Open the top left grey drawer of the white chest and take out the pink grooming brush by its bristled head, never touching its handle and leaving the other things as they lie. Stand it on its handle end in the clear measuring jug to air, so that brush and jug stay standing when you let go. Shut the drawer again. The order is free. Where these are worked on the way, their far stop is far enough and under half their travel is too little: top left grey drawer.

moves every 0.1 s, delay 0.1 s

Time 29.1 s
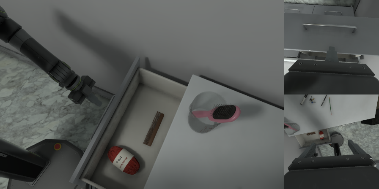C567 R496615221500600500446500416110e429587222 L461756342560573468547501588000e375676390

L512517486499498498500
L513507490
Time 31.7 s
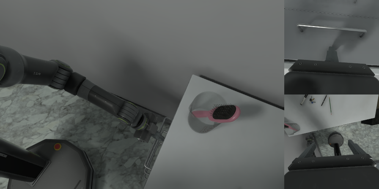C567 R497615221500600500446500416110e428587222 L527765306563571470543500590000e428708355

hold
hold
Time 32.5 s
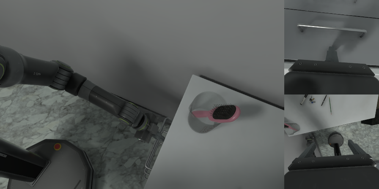C567 R496615221500600500446500416110e428587222 L527765306563572470543500590000e429708354

L494489501499500498540
L479483508500500498540
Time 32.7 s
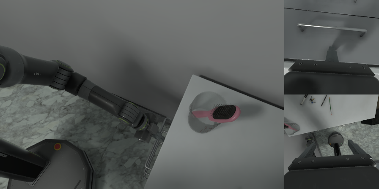C567 R497615221500600500446500416110e428587222 L527764306563571469543500590003e429708355

L464480516500500499540
L458477519499500499540
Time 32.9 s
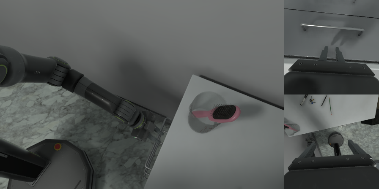C567 R498615220499600500446500416110e428587222 L522760308564571470543500590032e425708358

L461478519500500500540
L471484513500500500540
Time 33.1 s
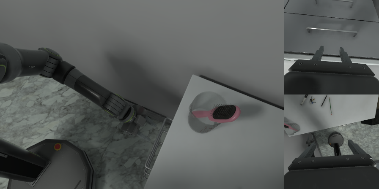C567 R497614221500600500446500416110e428587222 L513755313564571469543500590061e418705366

R496502497 L484491506500500500540
L493496501500500500528
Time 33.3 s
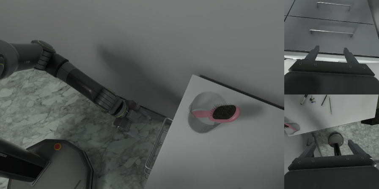C567 R496614222500600500446500416110e428586223 L507752316564571469543500590090e412702371

hold
hold
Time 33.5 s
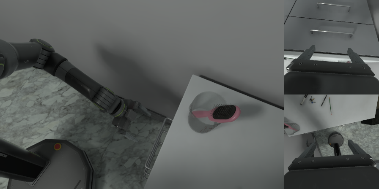C567 R497615221500600500446500416110e428586223 L507752316564571469543500590110e411701373

hold
L498499501
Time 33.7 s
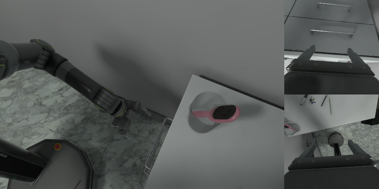C567 R497615220500600500446500416110e428586223 L507752316564571469543500590110e411701373

hold
R495501500
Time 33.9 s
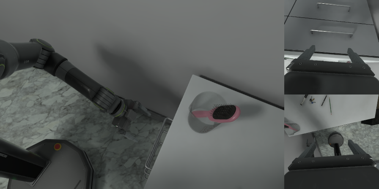C567 R497614221500600500446500416110e428586223 L507752316564571469543500590110e411701373

hold
hold
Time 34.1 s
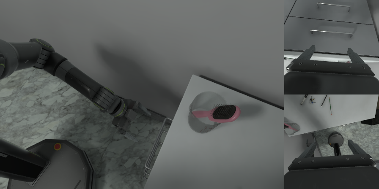C567 R497615221500600500446500416110e428586223 L507752316564571469543500590110e411701373

hold
hold
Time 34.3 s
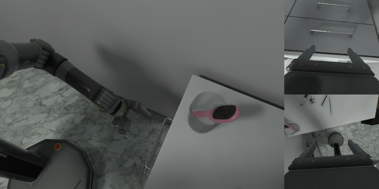C567 R497615221500600500446500416110e428586223 L507752316564571469543500590110e411701373

hold
hold
hold
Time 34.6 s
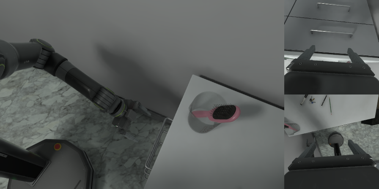C567 R497615221500600500446500416110e428586223 L507752316564571469543500590110e411701373

hold
hold
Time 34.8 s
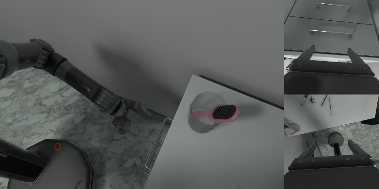C567 R497615221500600500446500416110e428586223 L507752316564571469543500590110e411701373

hold
hold
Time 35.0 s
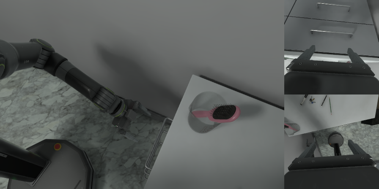C567 R497615221500600500446500416110e428586223 L507752316564571469543500590110e411701373

done
